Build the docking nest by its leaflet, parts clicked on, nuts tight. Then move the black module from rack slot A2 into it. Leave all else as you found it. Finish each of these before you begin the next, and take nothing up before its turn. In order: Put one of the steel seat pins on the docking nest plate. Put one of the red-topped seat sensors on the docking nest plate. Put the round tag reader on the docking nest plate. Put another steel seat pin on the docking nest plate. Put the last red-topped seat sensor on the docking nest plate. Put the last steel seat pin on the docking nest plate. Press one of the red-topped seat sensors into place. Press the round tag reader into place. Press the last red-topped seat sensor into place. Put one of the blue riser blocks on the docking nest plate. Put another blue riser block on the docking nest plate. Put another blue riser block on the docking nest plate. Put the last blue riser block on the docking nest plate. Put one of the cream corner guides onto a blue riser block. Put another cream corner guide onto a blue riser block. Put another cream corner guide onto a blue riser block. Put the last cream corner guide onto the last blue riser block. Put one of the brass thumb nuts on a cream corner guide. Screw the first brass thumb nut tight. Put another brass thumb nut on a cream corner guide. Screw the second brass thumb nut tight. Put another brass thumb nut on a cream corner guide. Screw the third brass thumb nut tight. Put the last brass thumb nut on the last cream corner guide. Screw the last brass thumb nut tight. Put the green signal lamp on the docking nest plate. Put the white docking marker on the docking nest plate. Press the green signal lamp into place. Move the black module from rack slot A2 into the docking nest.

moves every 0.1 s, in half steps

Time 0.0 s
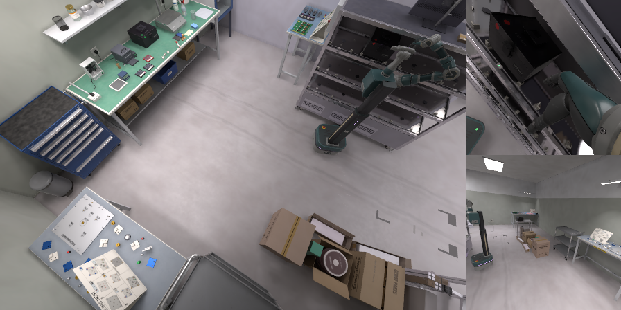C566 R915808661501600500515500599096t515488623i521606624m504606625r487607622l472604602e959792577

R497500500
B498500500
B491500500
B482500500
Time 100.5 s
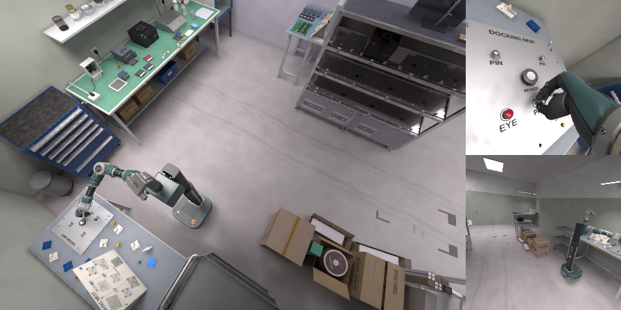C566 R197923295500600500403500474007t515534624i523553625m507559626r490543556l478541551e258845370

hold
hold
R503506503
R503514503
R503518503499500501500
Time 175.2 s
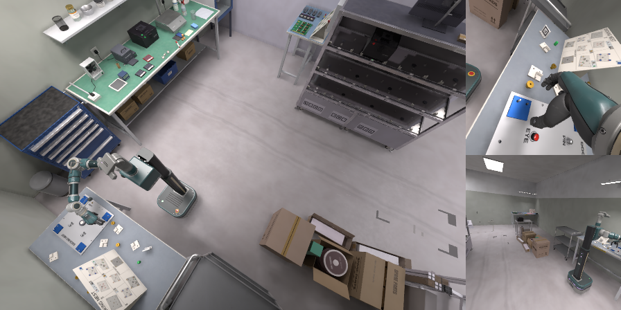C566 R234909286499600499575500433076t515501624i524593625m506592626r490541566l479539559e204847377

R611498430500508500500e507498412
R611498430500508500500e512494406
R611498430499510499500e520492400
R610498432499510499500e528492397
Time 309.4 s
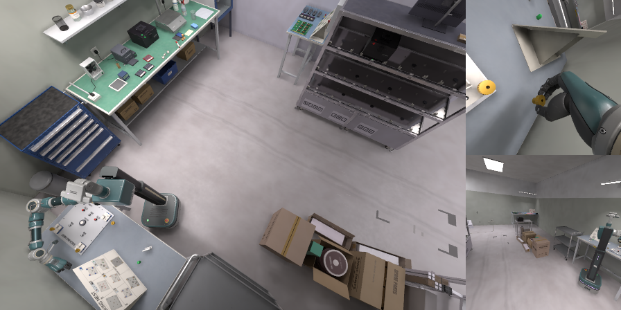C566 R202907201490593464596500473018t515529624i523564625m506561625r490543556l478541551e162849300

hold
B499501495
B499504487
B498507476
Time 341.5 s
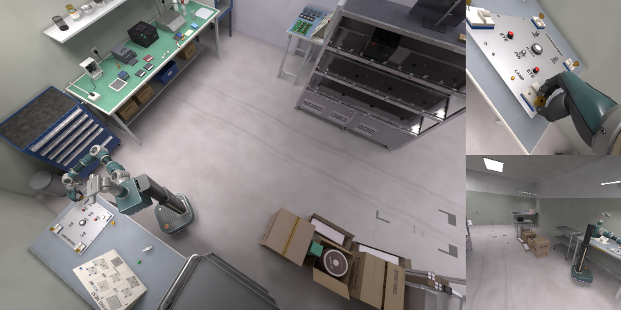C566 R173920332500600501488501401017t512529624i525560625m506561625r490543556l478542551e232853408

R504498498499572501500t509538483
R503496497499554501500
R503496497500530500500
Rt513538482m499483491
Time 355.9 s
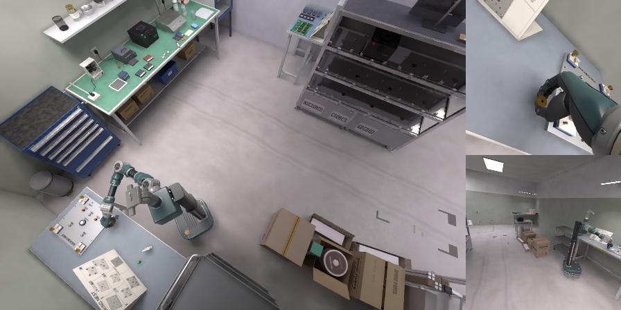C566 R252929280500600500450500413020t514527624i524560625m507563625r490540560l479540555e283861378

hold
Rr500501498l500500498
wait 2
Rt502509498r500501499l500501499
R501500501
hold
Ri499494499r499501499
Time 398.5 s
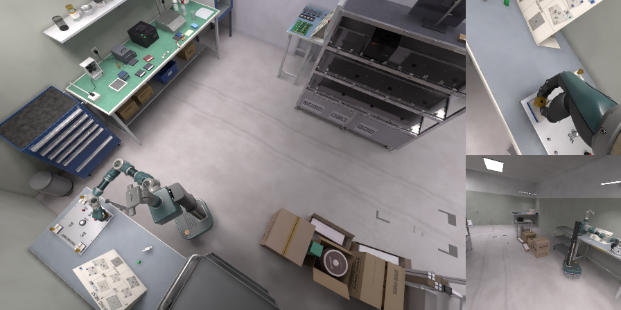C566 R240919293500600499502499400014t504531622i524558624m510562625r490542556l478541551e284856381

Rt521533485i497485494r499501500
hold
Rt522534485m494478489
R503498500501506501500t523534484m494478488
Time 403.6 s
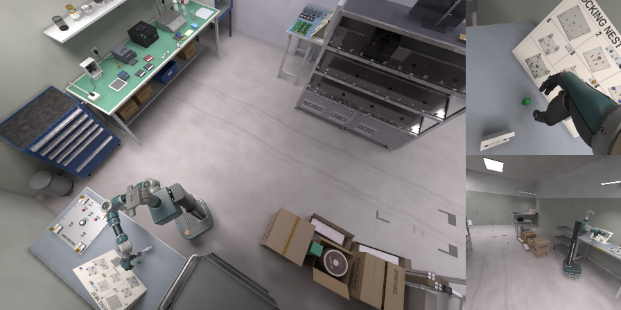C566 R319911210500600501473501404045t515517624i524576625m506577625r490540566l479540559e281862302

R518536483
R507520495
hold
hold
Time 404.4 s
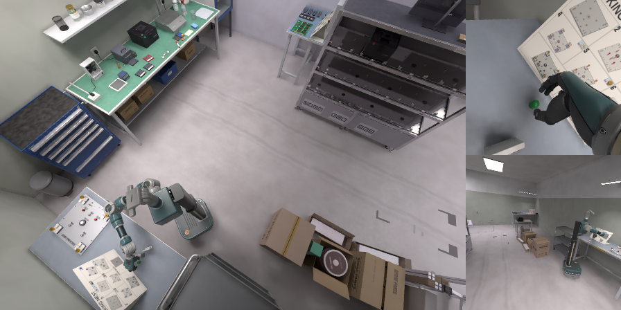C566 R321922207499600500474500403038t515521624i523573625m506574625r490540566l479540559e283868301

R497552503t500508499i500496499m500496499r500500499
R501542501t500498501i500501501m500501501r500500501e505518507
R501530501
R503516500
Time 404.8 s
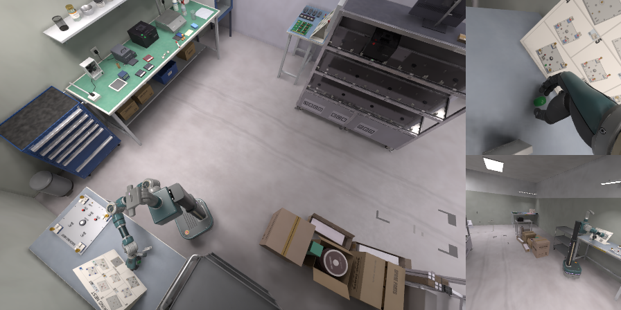C566 R321930208499600500474500403039t515521624i523574626m506574625r490540566l479540559e284872302

hold
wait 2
Rt500506500i500494500m500495500
hold
Ri500494500m500494500
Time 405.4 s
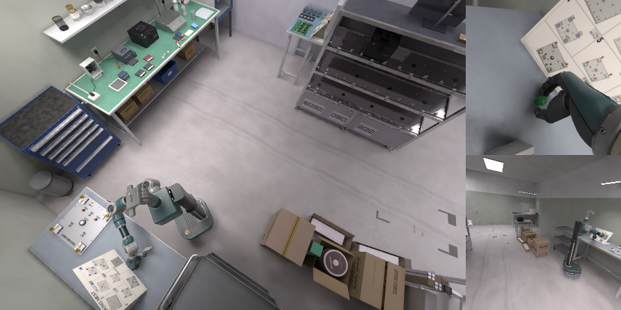C566 R321930208499600500474500403032t515524625i523570626m506571626r490540567l479540559e285872302

Rt500505500i500494500m500494500
Rt500504500i500494500m500495500
Rt500505500i500494500m500494500
Rt500505500i500493500m500494500
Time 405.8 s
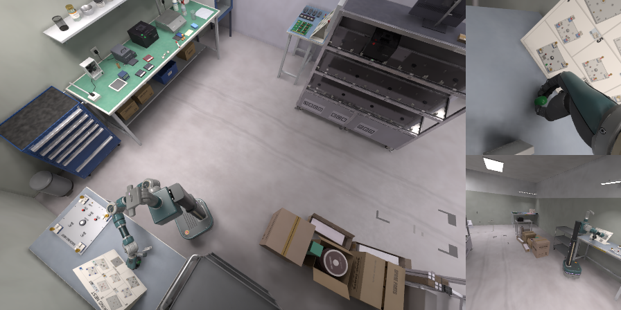C566 R321930208499600500474500403020t515529625i523563626m506564626r490540567l479540559e285872302

Rt500505500i500494500m500494500
Rt500501499i500498499m500499499r500500499
Rt500507498i500497498m500497498
Rt501512496i499495498m500496497r500500497l500500498
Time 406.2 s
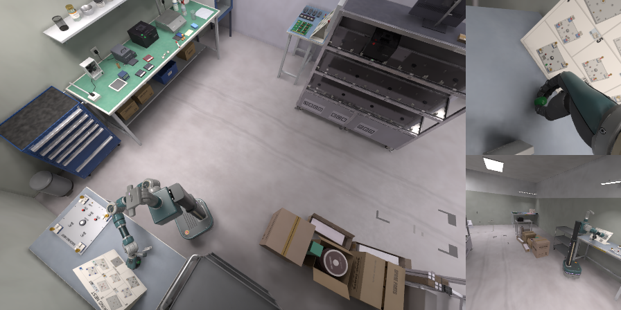C566 R321930208499600500474500403017t515529625i524560626m506562626r490540566l479540559e285872302

Rt501515496i499494498m500494498r500500497
Rm500494498r500500497l501500497
Ri499493498r500500497
Rt501512496m500493497r500500497l501501498
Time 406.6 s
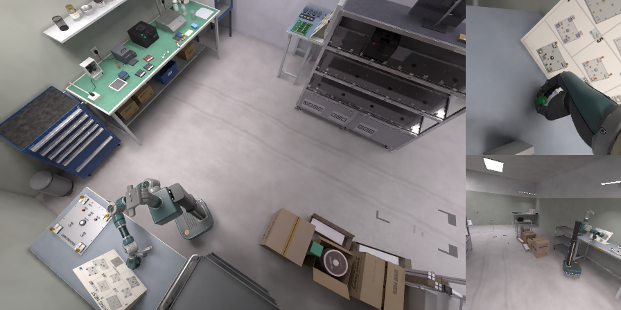C566 R321930208499600500474500403015t515532624i524560626m506562626r490540563l479540557e285872302

Rr500500497l500500498
hold
R503496500r500501497l500500498
R503472500
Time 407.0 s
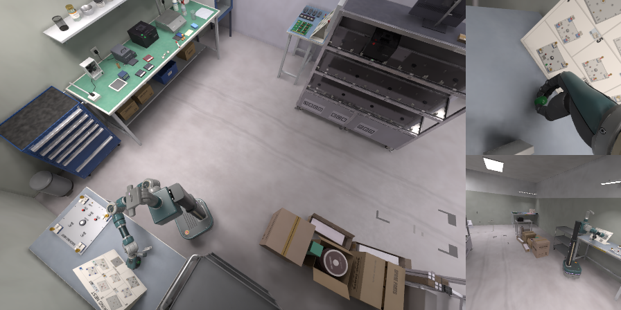C566 R321930208499600500474500403014t515531624i524560626m506562625r490541559l479540553e285872302

R500442500
R495412506500502500500r500501498l500501498e482454502
R482402517500506500500e475444513
R454420542500510500500e467452543
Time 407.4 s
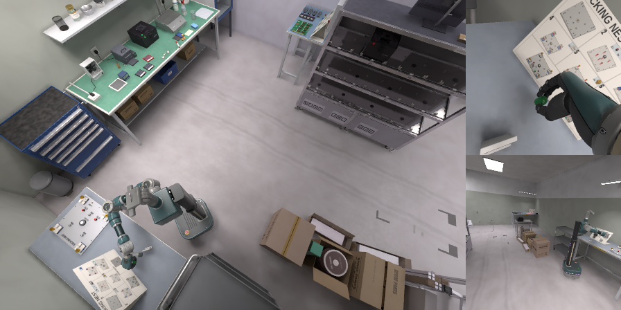C566 R319912210499600499472499404014t515531624i524560626m506562625r490542557l478541551e281864303

R424452566501512499500t502513497r499501499l500501499e459468582
R407480583501512499500e460480604
R403494587500510500500e468486614
R403500587500510500500
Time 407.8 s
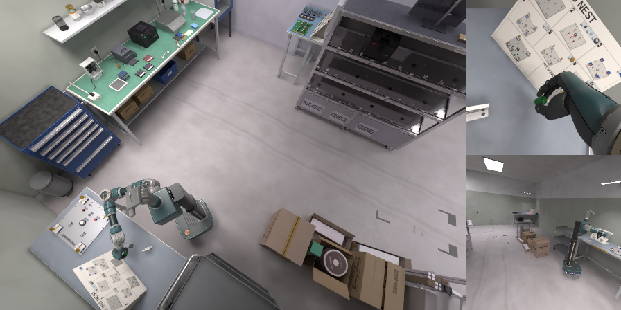C566 R300908227500600499464499407014t516531624i524560626m506561625r490542556l478542551e274859322

R403500587501510501500t501509497i499495498m500496498r500501500
R404500586503510500500
R404500586500510500500e500484610
R403502587500510500500e507482606
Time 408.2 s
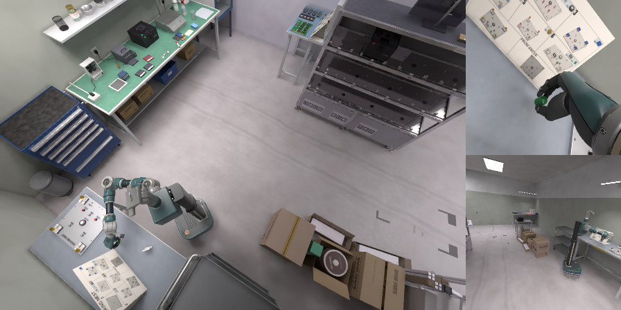C566 R280908245500600499457499410015t516531624i524560625m506562625r490543556l478542551e272857345

R403500587501510501500e512482600
R403500585501510501500e518486591
R403500585500510500500e521486584
R403500587500510500500e524486578
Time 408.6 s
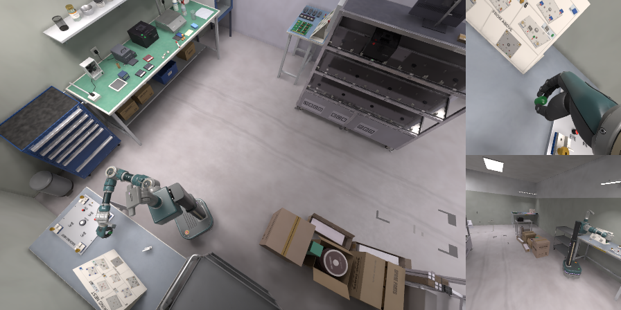C566 R260909263500600500451500413015t516531624i524560625m506562625r490543556l478542551e276854364

R403498587501512501500e523486567
R403498587501512501500e524490560
R403500585500510500500e522490550
R401500586500510500500
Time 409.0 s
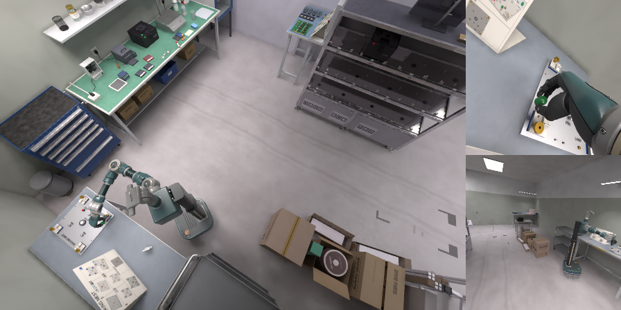C566 R242909278500600500446500416015t516531624i524560625m506562625r490543556l478542551e280851377

R403500587501510501500t501511497
R404498586501510501500t501512497i498494498m500495498
R404498586500510500500t501513496i498493498m500494498
R404498586500510500500
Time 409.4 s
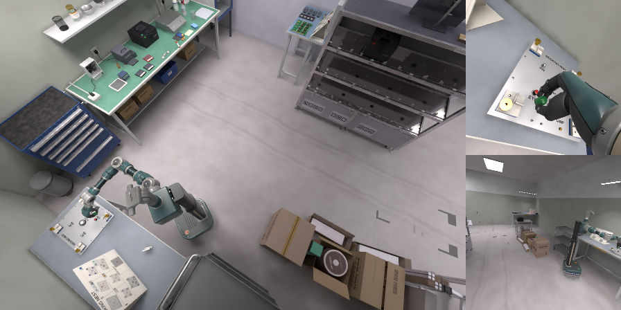C566 R222909296500600500440500420015t516531624i524560625m507562625r490543556l478542551e283851382

R403500587501512501500
R404502586501512501500m499494498e495502490
R407506583500510503500e488502481
R420526571500510503500
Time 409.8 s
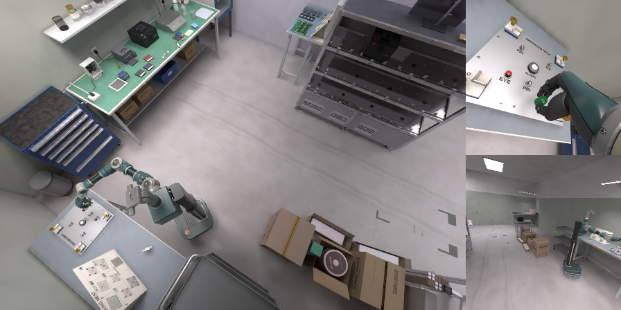C566 R202909314500600500434500425014t516531624i524560626m506561625r490543556l478542551e283851381

R441552554501510501500
R470566530500510500500
R491562510
R503538500500504503500
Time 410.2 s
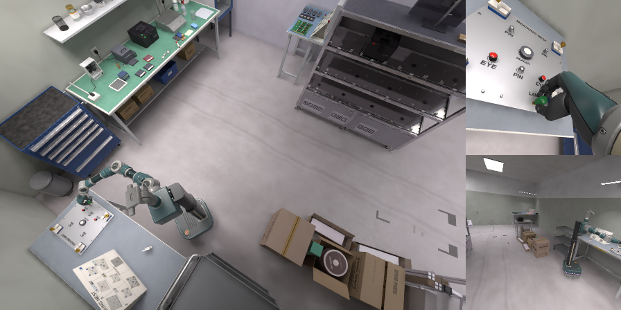C566 R194922322500600500430500429014t516531624i524560626m506561625r490543556l478542551e281857376

Rt501509498i499495498m500496498
hold
R506498500
Rm500496499
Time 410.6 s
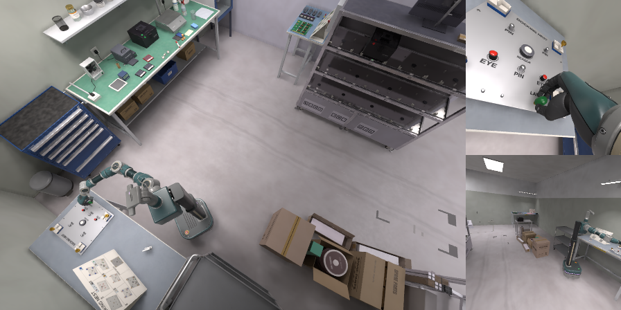C566 R194923322499600500429500429015t516531624i524560625m506561625r490543556l478542551e281857376

R504500498500500497500
R504502498498500496500
R504506498498500496500
R503510500
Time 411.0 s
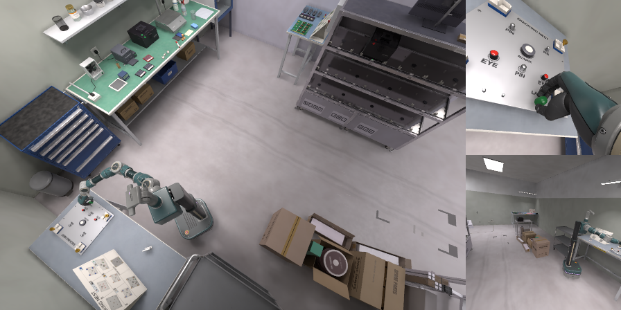C566 R194924322502600499429501429015t516531624i524560625m506562625r490543556l478542551e281858376

R503510500
R503512500
R503508500500500500500
R504504498
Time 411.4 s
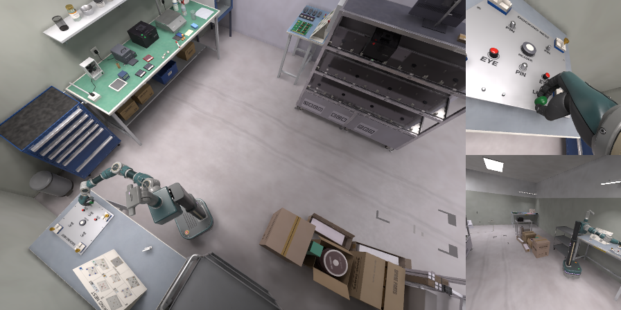C566 R194926322502600499429501429015t516531624i524560625m506561625r490543556l478542551e281859375

Rt500511497i499494499
Rt500512497m500495498
Rt500513496i499493498m500494498
Rt500510497i499495498m500496498
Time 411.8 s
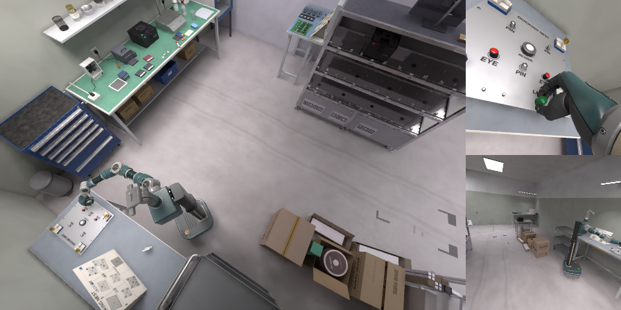C566 R194926322502600499429501429014t516531624i524560626m506561625r490543556l478542551e281859375

Rt500503499i500498499m500499499
Rt500499500i500501500m500501500
Rt500499500i500502500m500502500
Rt500498500i500503500m500502500
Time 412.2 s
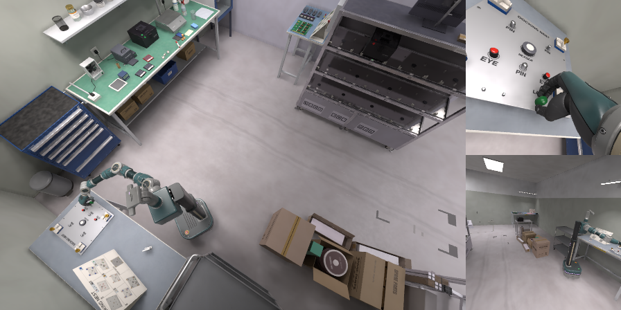C566 R194926322502600499429501429018t516529624i524561626m506562625r490543556l478542551e281859374

Rt500498500i500503500m500503500
Rt500495500i500507500m500505500r500499501l500499501
Rt500490500i500512500m500510500r500500503
Rt500492500m500509500r500498506l501498505
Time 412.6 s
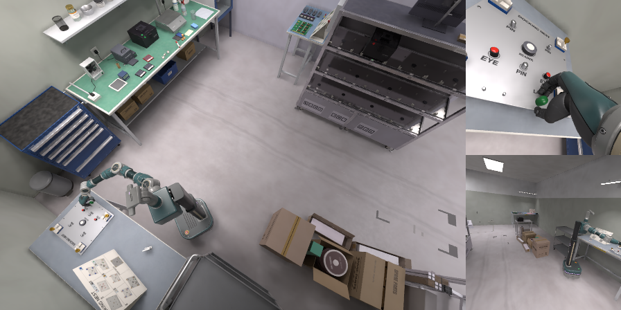C566 R194927322502600499429501429030t516524624i524569625m506568625r490542557l478541551e281859375

R503496500i500506500r500499504l501499503
Rr500497504l501499506
Rr500498504
Rl500499504
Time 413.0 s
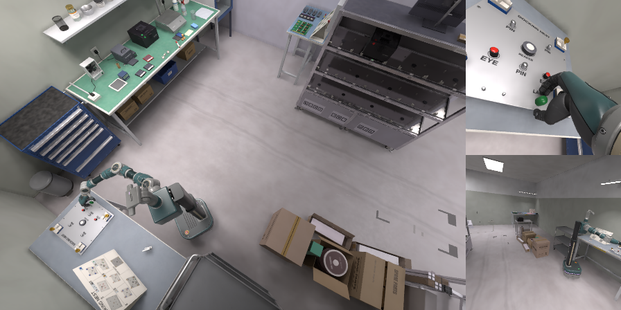C566 R194926322502600499429501429041t515519624i524575625m506574625r490539564l479539558e281859375

Rr500500502l500500502
R504492498r500501501
R504470498r500501501
R507442498500498500500
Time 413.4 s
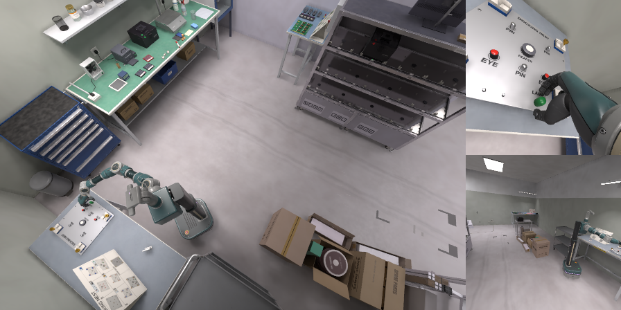C566 R194925322502600499429501429041t515519624i524575625m506574625r490540566l478539560e281858375

R521422489500492500500
R542422474500484500500e508468524
R574444454500478500500e513474530
R599472438500476500500e519486533
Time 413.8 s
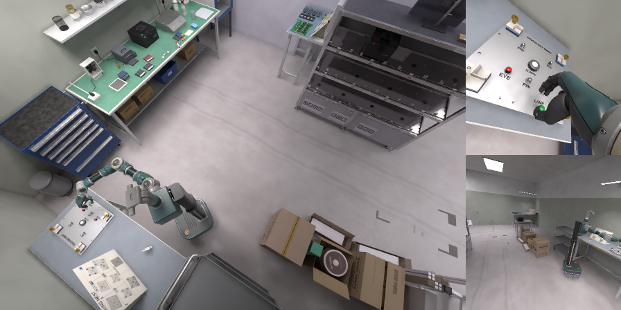C566 R204910315502600499438501422041t515519624i524575625m506574625r490540566l478539560e283852381

R614492430500476500500e516496527
R615496429499476499500e514492523
R615500429499476499500
R614498427499476499500
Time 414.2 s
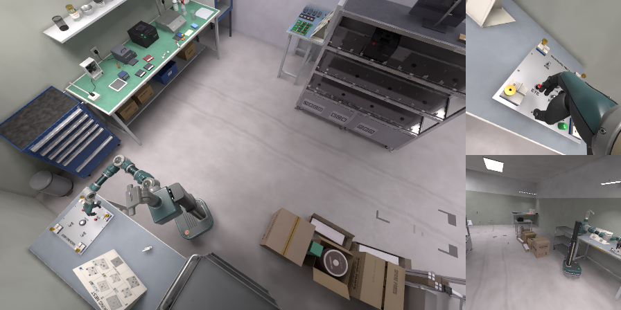C566 R223910303502600499450500413041t516519624i524575625m506574625r490540566l478539560e286851386

R615498426500476500500
R615498426500476500500
R615498429499476499500
R615500429499476499500
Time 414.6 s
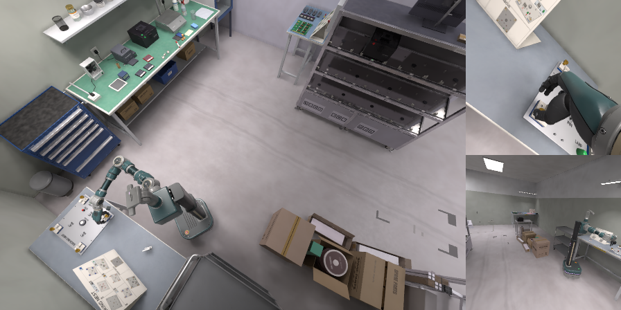C566 R249910286502600500467500406041t516519624i524575625m506574625r490540566l478539560e285852385

R615500429499476499500e483504471
R614500427500476500500e478502464
R614496427499478501500
R615498429500478500500
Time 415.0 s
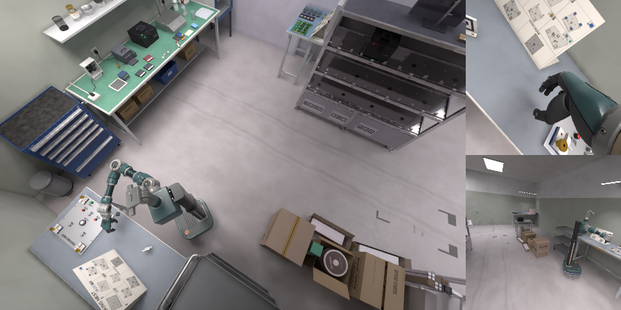C566 R268910273501600500481500402041t516519624i524575625m506574625r490540566l478539560e281853378

R615498429500476500500
R614498430500476500500
R615498429500476500500
R615500429500476500500e475512411
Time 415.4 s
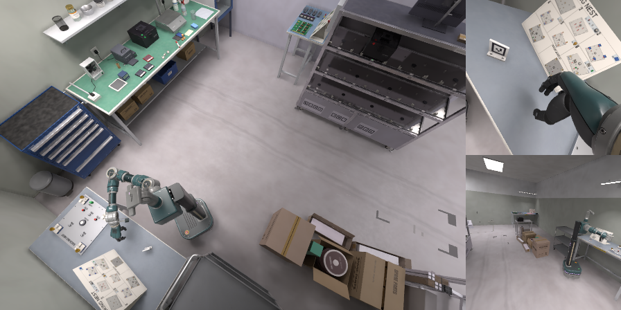C566 R294910257501600500499500400041t516519624i524575625m506574625r490540566l478539560e276857363

R615500429499476501500
R612498429499478501500
R614498430500478500500
R614498430500478500500
